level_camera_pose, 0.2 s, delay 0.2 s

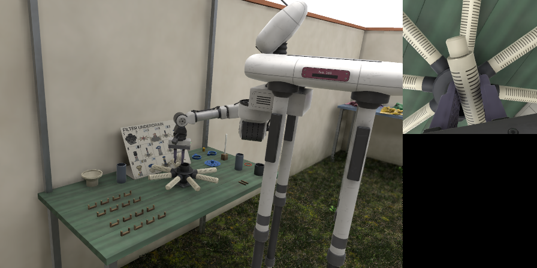R -81 594 1516, 0 100 0, -100 0 1, 26. Base. Camera 744, 2 28 96, 100 -6 0
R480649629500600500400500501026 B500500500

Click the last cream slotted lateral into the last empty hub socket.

R492645657500600500402500522016
